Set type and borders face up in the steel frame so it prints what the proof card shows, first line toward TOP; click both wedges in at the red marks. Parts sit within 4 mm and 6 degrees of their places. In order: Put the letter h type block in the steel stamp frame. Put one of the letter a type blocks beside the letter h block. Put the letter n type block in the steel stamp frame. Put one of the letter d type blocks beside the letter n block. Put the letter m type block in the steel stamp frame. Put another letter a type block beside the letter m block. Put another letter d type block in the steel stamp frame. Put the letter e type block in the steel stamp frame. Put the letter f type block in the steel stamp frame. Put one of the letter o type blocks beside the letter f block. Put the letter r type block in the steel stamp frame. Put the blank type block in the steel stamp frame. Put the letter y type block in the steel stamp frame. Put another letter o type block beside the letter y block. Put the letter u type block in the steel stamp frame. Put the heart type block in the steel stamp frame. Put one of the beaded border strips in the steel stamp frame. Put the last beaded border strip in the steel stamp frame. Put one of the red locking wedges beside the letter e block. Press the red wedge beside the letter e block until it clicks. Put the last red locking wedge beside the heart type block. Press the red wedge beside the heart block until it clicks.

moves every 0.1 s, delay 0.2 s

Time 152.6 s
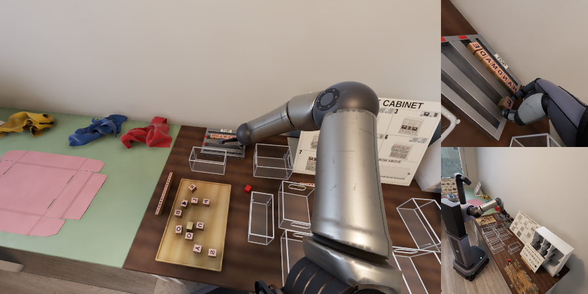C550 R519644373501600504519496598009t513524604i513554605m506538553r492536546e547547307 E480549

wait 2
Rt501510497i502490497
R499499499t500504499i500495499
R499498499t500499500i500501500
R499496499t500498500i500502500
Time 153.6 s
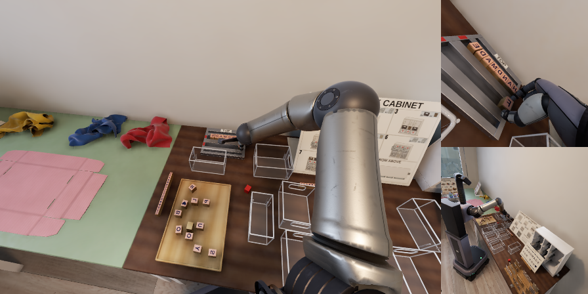C550 R519643373501600503519497598013t513522604i513557606m506538553r492536546e547547307 E480549

R487446476500512500500m500498506r500498506
R479453460500519500500m500499506r500499505
R470469443500527500500m500500504r500500504
R464484432499533500500m500501503r500500503
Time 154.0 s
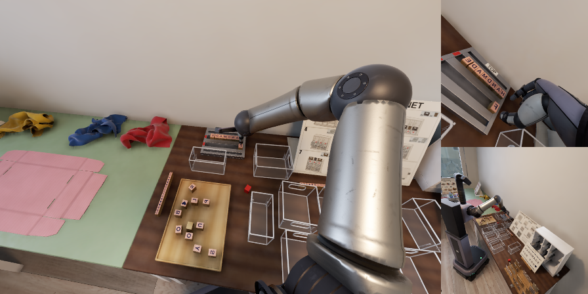C550 R517628369500600504526496596017t513519604i513560606m506536558r492534552e548538302 E480549

R460494425499536499500
R459499422499538499500
R459500421500538499500
R459500420500539500500
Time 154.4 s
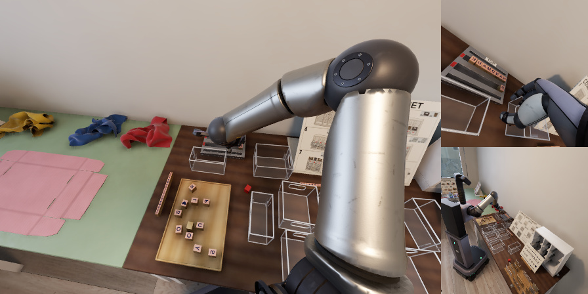C550 R506622349501600503557497582018t513518604i513561606m506537562r492534555e540529297 E480549

R459500420499539500500
R459501420499539500500
R459501421499538499500
R458501421499538499500e453507490
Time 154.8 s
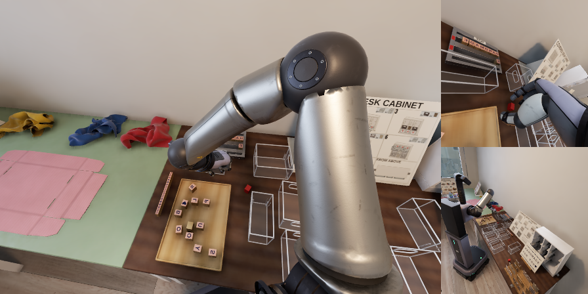C550 R493622324502600503586497551018t513518604i513561606m506537562r492534555e524526295 E480549

R459500423499537500500e456507489
R461502426499536500500e461508489
R468508438499530500500
R476517453499523500500
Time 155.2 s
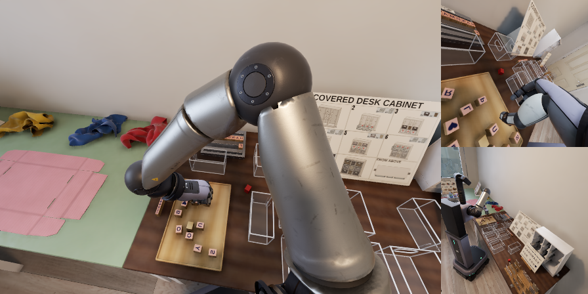C550 R480622300503600501599496513018t513518604i513561606m506537562r492534555e509528292 E480549

R485530471499514500500e479527509
R492540485e483533515
R496539494
R499531498
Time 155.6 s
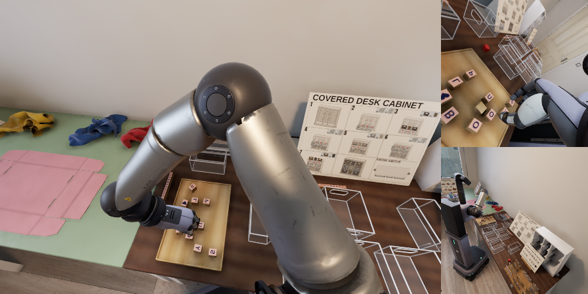C550 R473628286504600500599496489018t513518604i513561606m506537562r492534555e499532291 E480549

R500519499
hold
R500503499
hold
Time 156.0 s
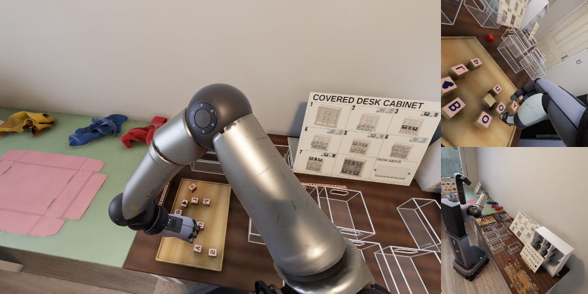C550 R473638285504600500599496488018t513518604i513561606m506537562r492534555e495541295 E480549

hold
R500504498
R501508496
R501514496e498512506
R501516497e500517510
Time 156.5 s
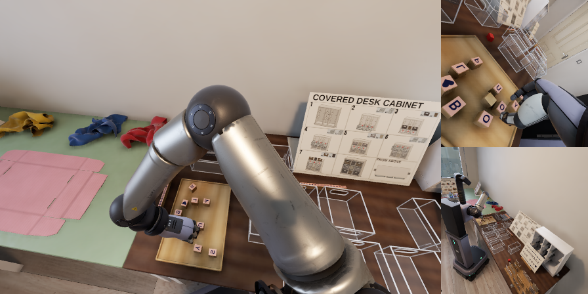C550 R473639285504600500599496488018t513518604i513561606m506537562r492534555e495541295 E480549

R500515499e501517510
R500512499
hold
hold
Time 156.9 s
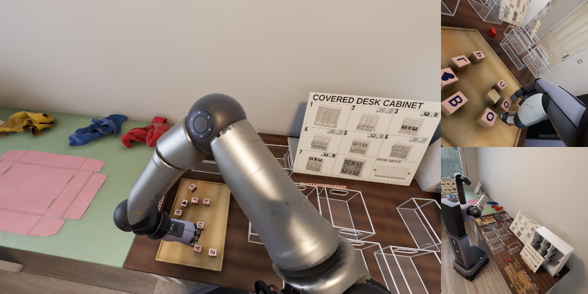C550 R473644284504600499599496488018t513518604i513561606m506537562r492534555e494546297 E480549

hold
R500500500
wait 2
Rt500505500i500494500
hold
Ri500494500
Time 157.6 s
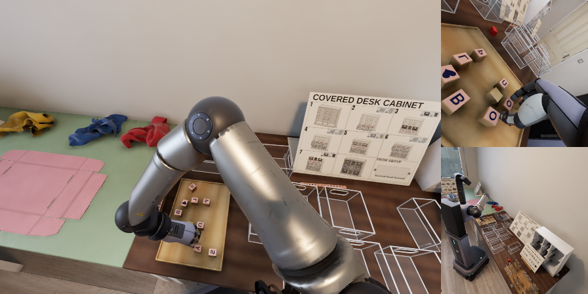C550 R473645284504600500599496488018t513518604i513561606m506537562r492534555e494548298 E480549

Rt500504500i500493500
Rt500501500i500497499
Rt500503499i500495498
Rt500508498i501491497m500500498r500500498
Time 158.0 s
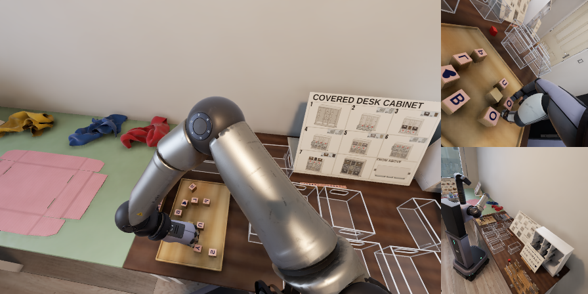C550 R473645284504600500599496488011t513522605i513555606m506537562r492534555e494548298 E480549

Rt501512497i502489497m500500497
R500494499t501512497r500500497
R500484499t501513497i502489497m500500497
R500468499t501512497m500500497r500500498
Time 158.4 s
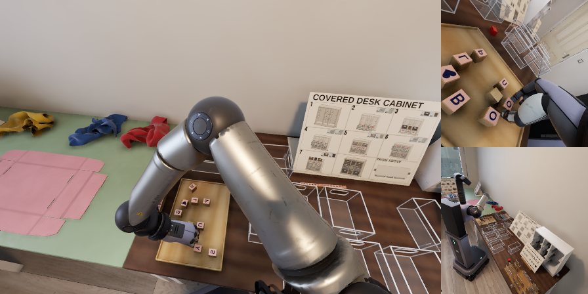C550 R473645284504600500599496488010t513523604i513553605m506537560r492534554e494547298 E480549

R500452499r500500498
R501444503500499501500
R504446508500496500500m500500497r500500498
R509458520500490500500
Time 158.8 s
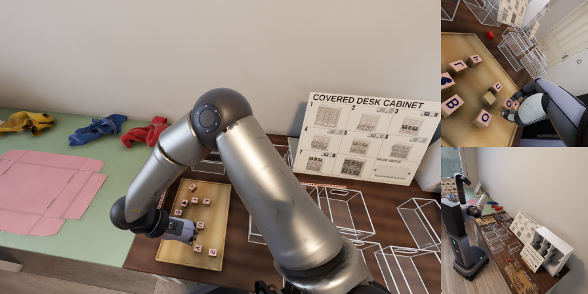C550 R473637284504600500599496488009t513523604i513553606m506537557r492534551e497542297 E480549

R516474536500482499500r500500498
R523488553500474500500m500501498r500501498
R529496567500467500500
R533499575501463500500e540493508
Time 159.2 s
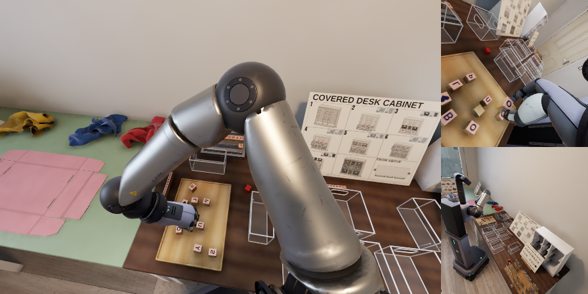C550 R475622289503600500600497497009t513523604i513553606m506537554r492534549e506534296 E480549

R534499579501461500500e543493507
R535499579501460499500r500501499
R535499580501459499500
R535500580501459499500
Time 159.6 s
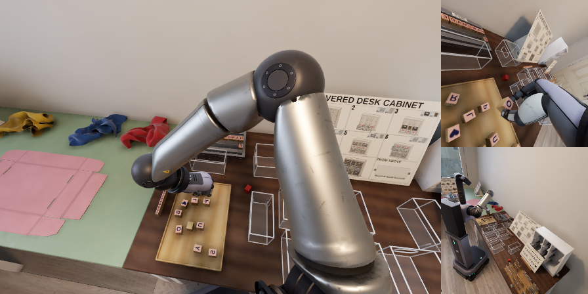C550 R485622311502600501594498533009t513523604i513553606m506538553r492535548e518532299 E480549

R536500580501459500500
R536500580502459500500
R536500580502459500500
R535507578502461500500
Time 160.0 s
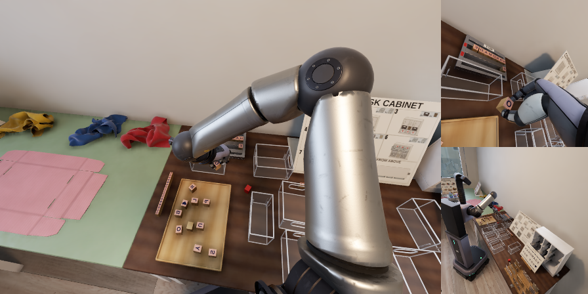C550 R496622337502600501571498570009t513523604i513553606m506538553r492536547e534532301 E480549

R532517573501463500500
R528530562501469499500
R520542546501477499500
R513545528502485500500
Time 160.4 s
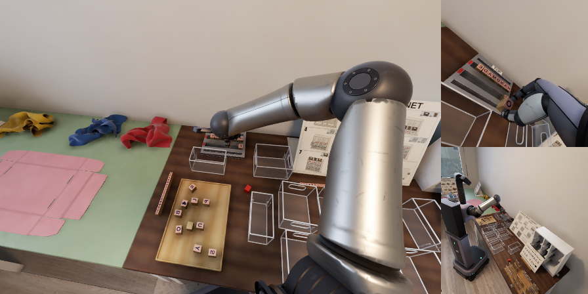C550 R506624362500600502536498593009t513523604i513553606m506538553r492536547e548538302 E480549

R506539514
R502526505
R500513501
R499505499
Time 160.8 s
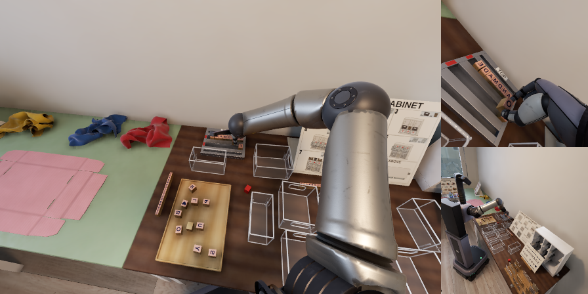C550 R512637373501600503515497599009t513523604i513553606m506538553r492536547e550547306 E480549

hold
hold
hold
hold
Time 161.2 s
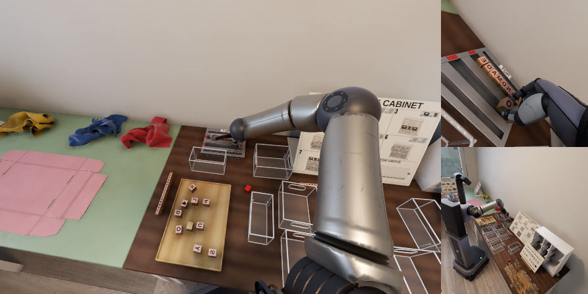C550 R512640374500600504515496599009t513523604i513553606m506538553r492536547e549549307 E480549

hold
R499499499
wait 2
R500500498500501500500
R501501498500503500500t502512497
R502503498500504499500
R503504498
R504505498
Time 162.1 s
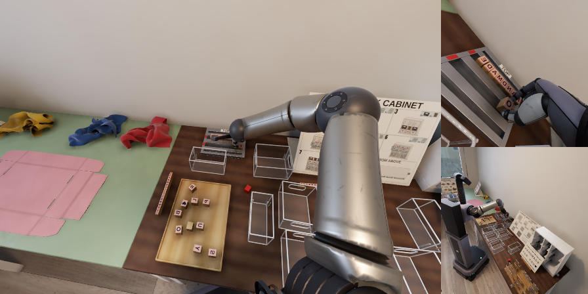C550 R512641374500600504516496599009t513523604i513553606m506538553r492536547e549550307 E480549

R504505498
R504506498
R502507498
R501506499
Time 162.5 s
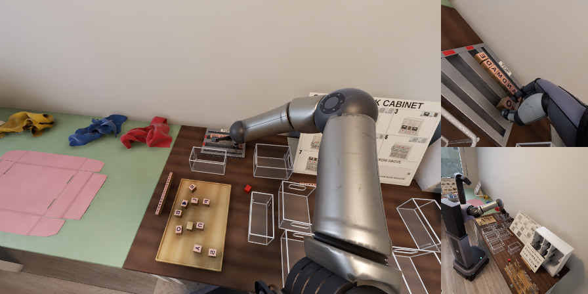C550 R514643373501600504518496598009t513524604i513553606m506538553r492536547e549550307 E480549

R500504499
hold
hold
hold
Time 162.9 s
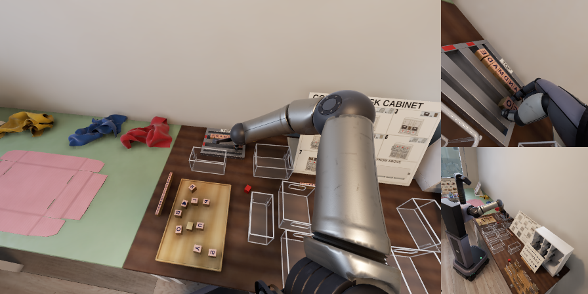C550 R514645373501600504518496598009t513524604i513553606m506538553r492536547e549551308 E480549

Re494496500
Re482488500
Re469481499
Re460479498
Re456480497
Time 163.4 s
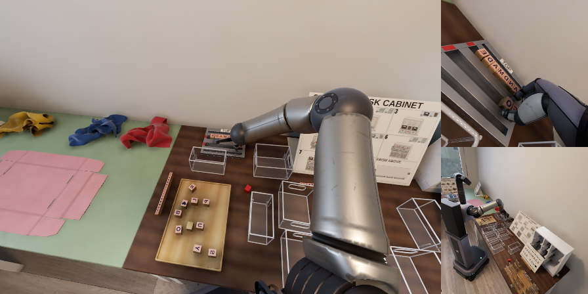C550 R514645373501600504518496598009t513524604i513553606m506538553r492536547e547550308 E480549

Re454484496
Rt501505499i501494499e461488496
R500499499t500499500i500499500
R500498499t500498500i500501500
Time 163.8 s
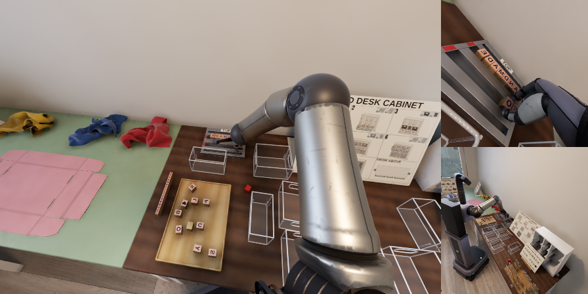C550 R514644374501600504518496598009t513524604i513554606m506538553r492536547e534544307 E480549

R500498499500500500500t500497500i500502499
R499492499t500496500i500503499
R499483499t500495500i500506499m500499502r500499502
R498467498500498500500t500497500i500505500m500499505r500499504
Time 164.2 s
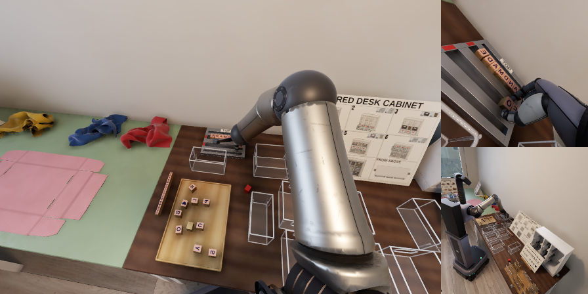C550 R514644373501600503518497598013t513522604i513556606m506538553r492536547e528542307 E480549

R496451495500495500500i500503500m500498506r500499504
R491444489500485500500m500499506r500499505
R484449481500473500500i499499500m500500505r500499505
R477463472500459500500t499500500
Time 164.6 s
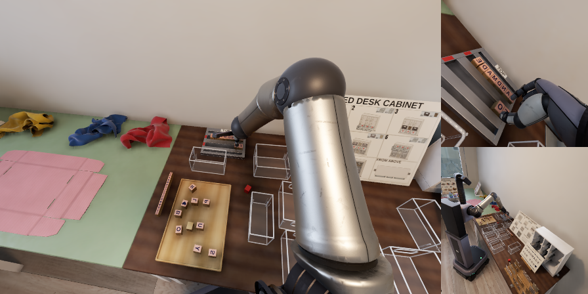C550 R514634373500600503515497599018t513518604i513561605m506536558r492535551e527536303 E480549

R471479465500448500500
R466491460500440500500
R464497458500437500500
R462499458500435500500
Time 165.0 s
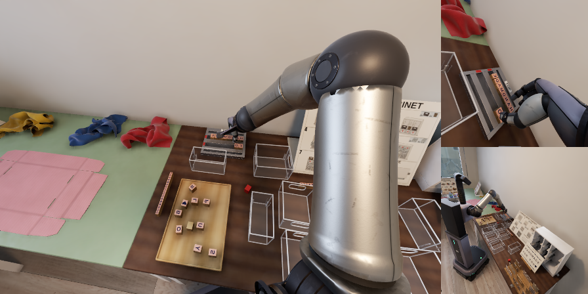C550 R507623365499600503472497596018t512518604i512560605m506536562r492534555e534526295 E480549

R462499457500435500500e508507504
R462499458500435500500
R463500458500435500500
R463500458499435500500
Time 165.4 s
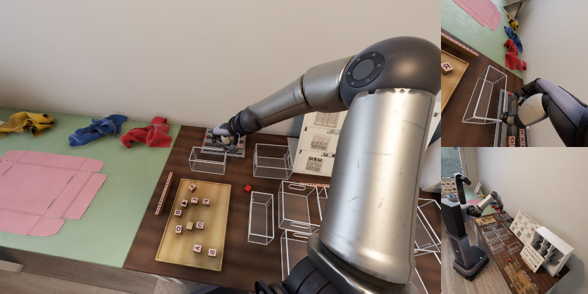C550 R494622352497600502416497555018t512518604i512560605m506537562r492534555e544527295 E480549

R463501457499435500500
R464500458499436500500e468514515
R464500459499437500500e462514513
R468503463499444500500
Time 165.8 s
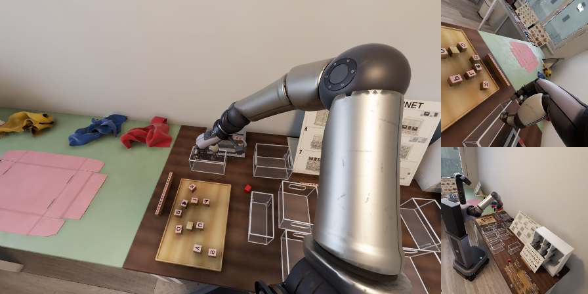C550 R483622339497600500401497487018t512518604i512560605m506537562r492534555e540530298 E480549

R473510469499454500500
R481522478500468500500
R489536487500482500500
R495541494
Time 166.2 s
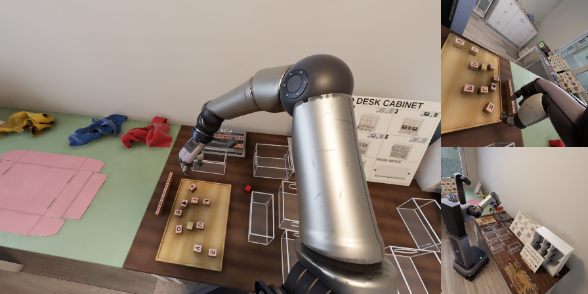C550 R473624328498600498426497433018t512518604i512560605m506537562r492534555e529535302 E480549

R498537497
R499525499
hold
hold
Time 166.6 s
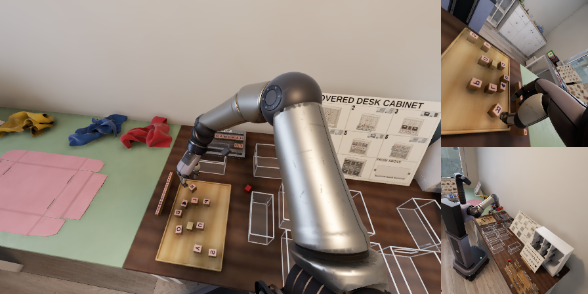C550 R471636325498600497434496425018t512518604i512560605m506537562r492534555e523543306 E480549

hold
hold
R499504499
R499509499
R499514499
